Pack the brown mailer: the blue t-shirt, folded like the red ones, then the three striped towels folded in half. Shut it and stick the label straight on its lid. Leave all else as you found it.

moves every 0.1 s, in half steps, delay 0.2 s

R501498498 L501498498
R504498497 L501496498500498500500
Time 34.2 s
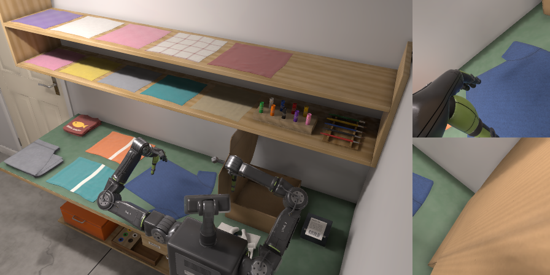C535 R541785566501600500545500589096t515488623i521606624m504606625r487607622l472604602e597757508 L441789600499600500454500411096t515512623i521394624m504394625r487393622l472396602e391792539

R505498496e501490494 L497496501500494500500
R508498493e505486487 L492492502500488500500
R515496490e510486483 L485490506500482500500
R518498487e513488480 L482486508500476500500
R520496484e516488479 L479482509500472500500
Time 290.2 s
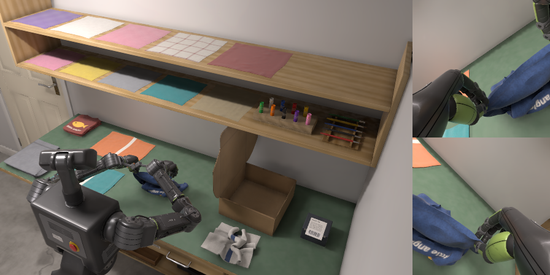C535 R448800589510598519528479594000t516543622i521558625m504556625r487553622l473554609e479782495 L403805602510598519463521409000t515455622i521448625m504445625r488451622l472450609e318792557

B457503500
B468503500
B481502500
hold
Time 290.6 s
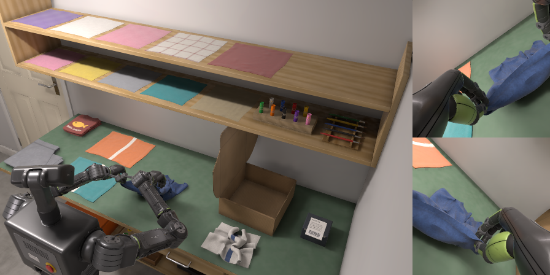C535 R437800571510598519528479594000t516543622i521558625m504556625r487553622l473554609e469782479 L392805584510598519464521409000t515455622i521448625m504445625r488451622l472450609e308792541

hold
hold
hold
hold
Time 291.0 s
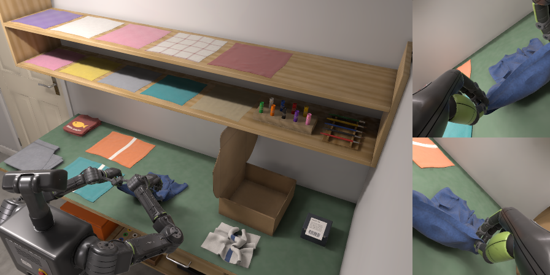C535 R435801570509598518528480594000t516543622i521558625m504556625r487553622l473554609e468782477 L391805582509598519464521409000t515455622i521448625m504445625r488451622l472450609e307792539

hold
hold
hold
hold
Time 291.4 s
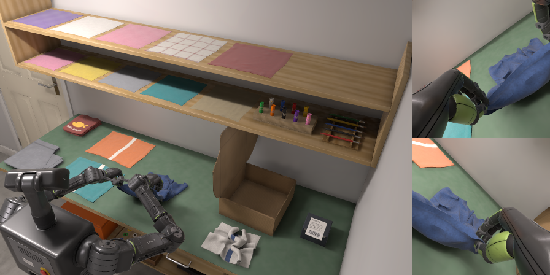C535 R435800569509598519528479594000t516543622i521558625m504556625r487553622l473554609e468782477 L390805582509598519464521409000t515455622i521448625m504445625r488451622l472450609e307792539

hold
hold
hold
hold
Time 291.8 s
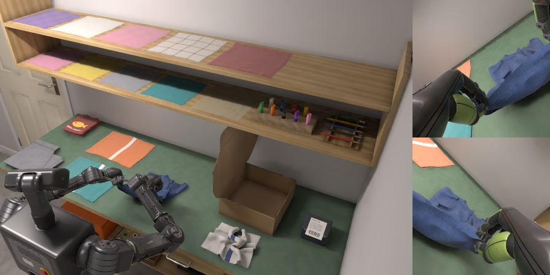C535 R435801569509598518528480594000t516543622i521558625m504556625r487553622l473554609e468782477 L391805582509598519464521409000t515455622i521448625m504445625r488451622l472450609e307792539

R499502493503500499500 L498502495503502499500
R497508485504500497500 L496508491505504498500
R492518473506500497500 L494516483508506498500
R488526464510500494500 L490524476511508497500
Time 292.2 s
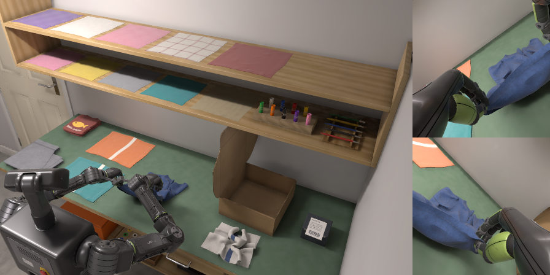C535 R435801569510598519528479594000t516543622i521558625m504556625r487553622l473554609e469783476 L390806582510598520463522410000t515455622i521448625m504445625r488451622l472450609e305792538

R484536455513500493500 L489532471515510497500
R483542452516500493500 L488538468518512496500
R483546452516500493500 L488540468518514496500
R485546453514500492500 L488540468516514495500
